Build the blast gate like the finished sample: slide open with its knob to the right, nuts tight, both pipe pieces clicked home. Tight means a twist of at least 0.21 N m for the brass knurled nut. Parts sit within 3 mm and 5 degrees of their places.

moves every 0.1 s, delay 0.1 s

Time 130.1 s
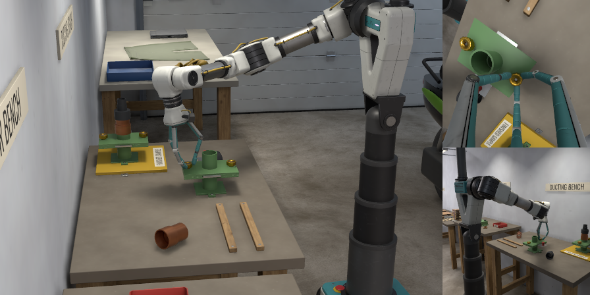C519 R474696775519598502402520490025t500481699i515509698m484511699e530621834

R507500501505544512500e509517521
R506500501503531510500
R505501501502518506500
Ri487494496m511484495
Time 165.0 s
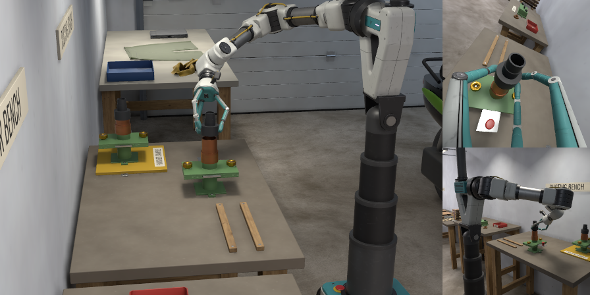C519 R487667779494554416400501508042t500447701i512509699m489510699e551597902

R500506498503501498500
R500506498
R501506498
R501506499
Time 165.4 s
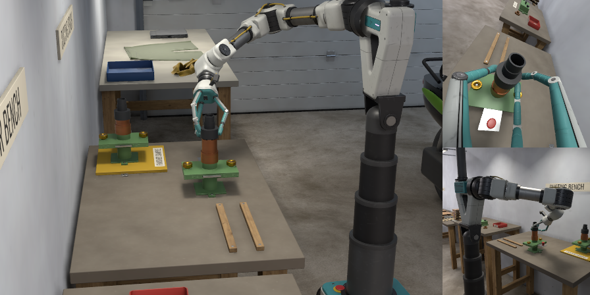C519 R486670779495557418400503508042t500447701i512509699m489510699e550597901

R502507499
R501507499
R502507499
R502506499
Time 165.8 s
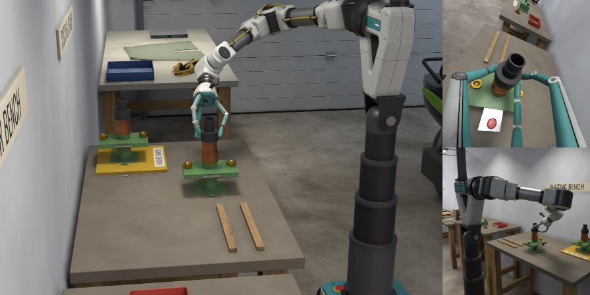C519 R486672779495557418400504508042t500447701i512509699m489510699e550598900

R502506499
R502506499
R501498499
hold
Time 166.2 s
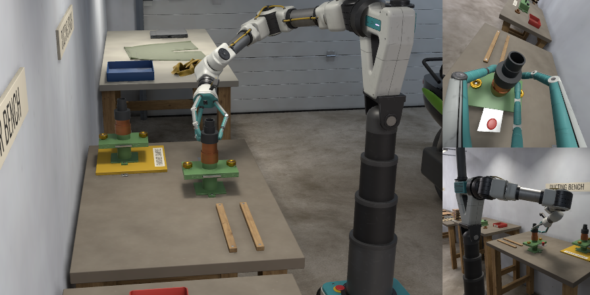C519 R486673779495557418400503509042t500446701i513507699m491509699e549599900

hold
hold
hold
hold
Rt500492501i511507500m489506500
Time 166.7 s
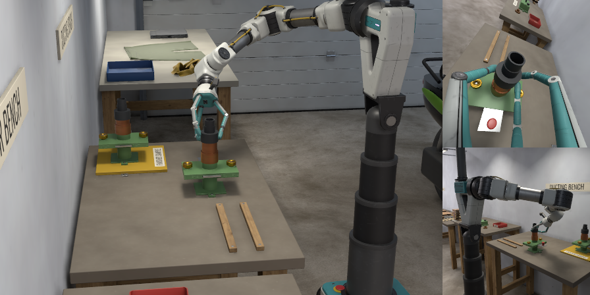C519 R486673779495557418400504508042t500446701i513507699m490509699e550598900

Rt500481500i513507499m488507499
Rt500478499i512507499m488507499
Rt500481498i509506500m490506500
Rt500495499i501501501m498499501
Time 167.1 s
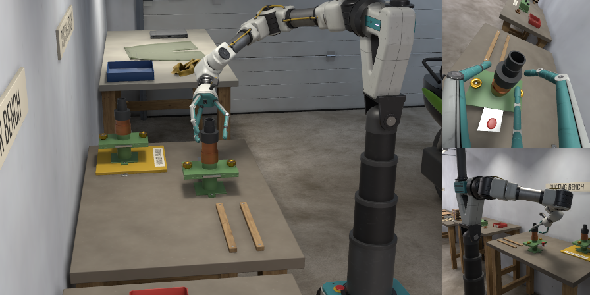C519 R486673779495557418400504508074t500426701i526514698m479516698e550598900

Rt500501499i497499501m501497501
Rm503496501
Rm502497501
hold
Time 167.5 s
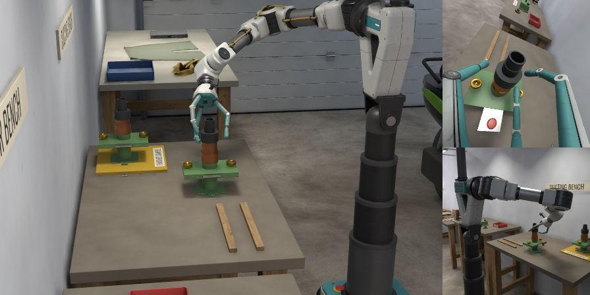C519 R486673779495557418400504508074t500424700i524514699m478514699e550598900

Ri499499500
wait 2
R502491510t500504500i506503500m492504500
R503483521t500510500
R504469534504498503500t500511500
R506461537509495506500t500511500
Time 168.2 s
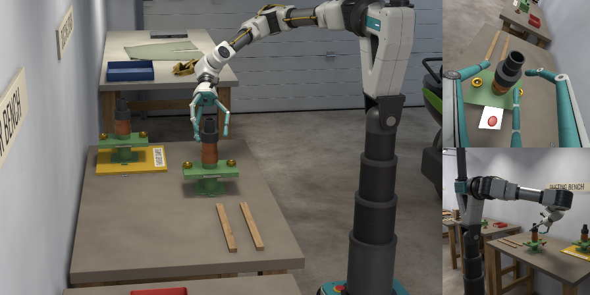C519 R486671781495557418400503509076t500429700i527515699m473515700e551598902

R506459524517490510500t500511500
R506463505524486513500t500511500e492469496
R506468489529482515500t500511500e476468479
R504471482532480515500t500511500e468467469
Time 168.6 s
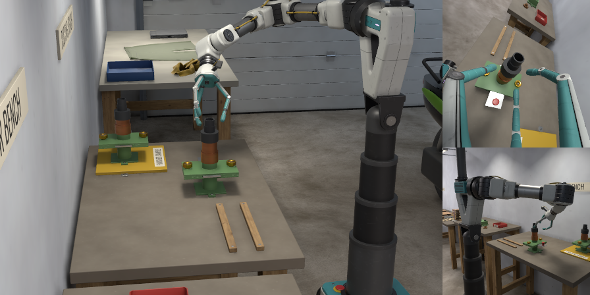C519 R488660791496568426400494500069t500444700i529516699m471516700e555590906

R504473479533478514500t500512500
R505475478533477513500t500512500
R506480476533476511500t500506500m501500500
R507484474532475509500t500509498i487493497m513493497e462467436
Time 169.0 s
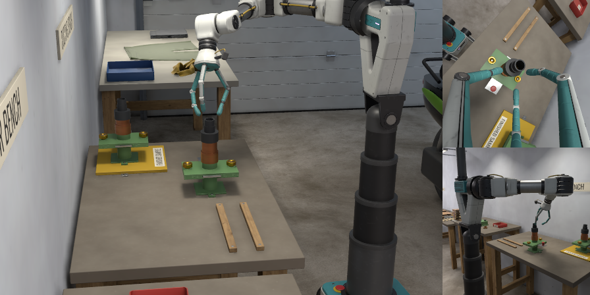C519 R489654787498588453405484473059t500459700i529516699m471516700e543580895

R507489472531475506500t500503500i500501500m500501500
R507495472529476504500t500506499i496498499m503498499
R506506477523481502500t500500501i507504502m493504502
R505518484517487501500m496502501
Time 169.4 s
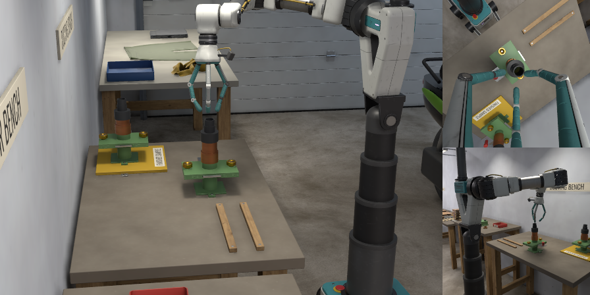C519 R491651781500599485417491444048t500466699i525515698m475515699e531570873

R504526492
R503530497
R502528499
R502526499e498512498
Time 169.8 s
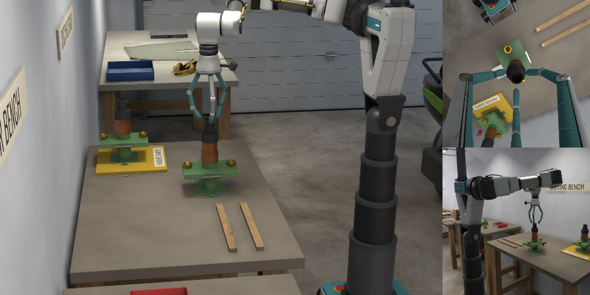C519 R492658778500600499424500435054t500466700i528517700m471517700e527571862

R502518499
hold
hold
hold
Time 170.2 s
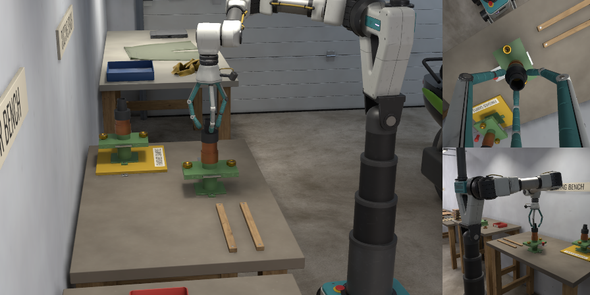C519 R492664778500600500424500435054t500466700i528517700m471517700e526574861

hold
Rt500503500i497498500m503498500
Rt500509500i492496500m508495500
Rt500512500i489494500m511494500
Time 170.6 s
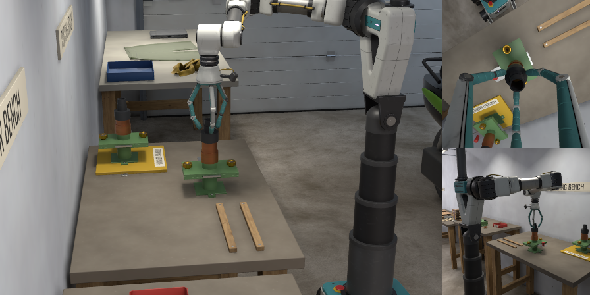C519 R492665778500600499424500435050t500468700i527516700m473516700e526574861

Rt500503499i497498499m503498499
Rt500510497i488493496m512493496
Rt500517495i479488492m521488492
Rt500523493i472484489m528484489
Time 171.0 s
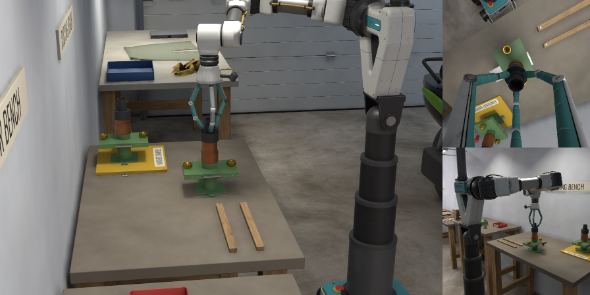C519 R492665778500600499424500435033t500476699i519511699m481511699e526574861

hold
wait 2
R501500499
R501502499
R501504499
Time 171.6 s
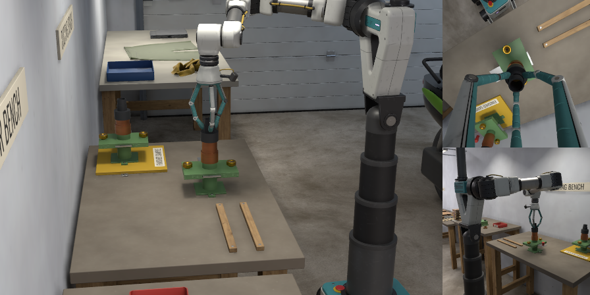C519 R492665778500600499424500435029t500479698i518511698m482510698e526574861

R501506499
R501507499
R501509500
R501510500
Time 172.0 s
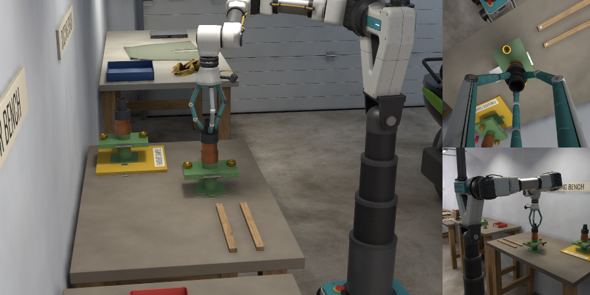C519 R492666778500600499424499435029t500479698i518511698m482511698e526575861

R501509500
R502509500
R502511500
R501512500
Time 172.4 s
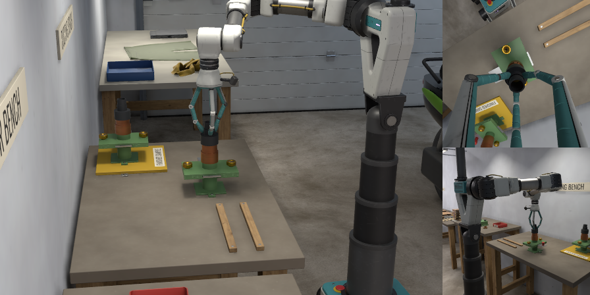C519 R492668778500600499424499435029t500480698i518511698m482511698e526576861

R501514500
R501515500
R501516499
R502513499
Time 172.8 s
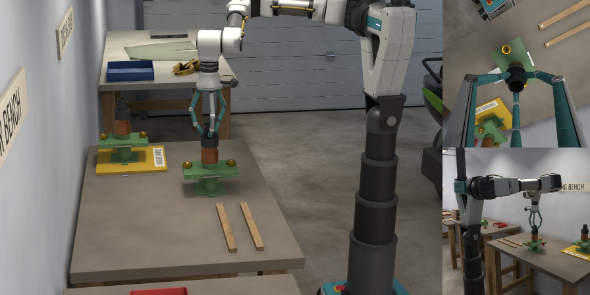C519 R492670778500600499424499435029t500479698i517511698m482510698e526577861

R502516499
R501518499
R501520499
R502521500
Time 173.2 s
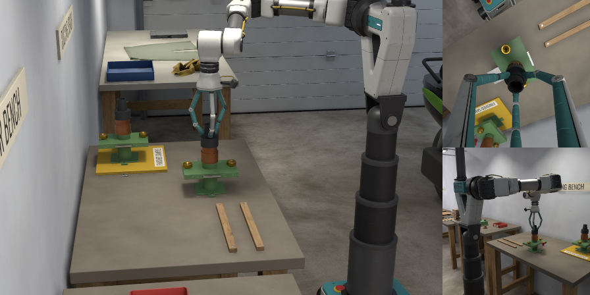C519 R492670778499600499424499435028t500478698i517510697m482509698e526578861

R502523500
R499500498500500500500
hold
hold
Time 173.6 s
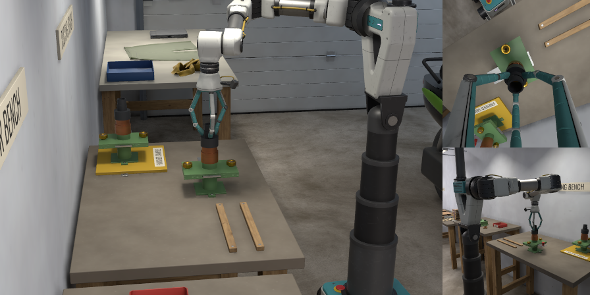C519 R492670778499600499425499434029t500478698i517510697m482509698e526578860

hold
R500502499i475487491m526488491
hold
Rt500515496i483491494m517492494
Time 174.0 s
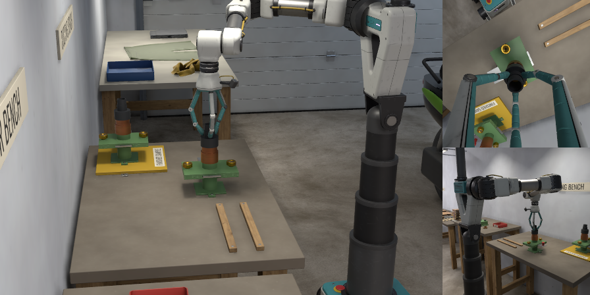C519 R491670777499600499425499434029t500477698i517509697m482508698e526578860

R500501499501500500500t500503499i496498499m504498499
R500500498501500499500t500499500i501500500m499500500
R500499499t500499500i501501500m499501500
R500498499t500499500i501501500m499501500
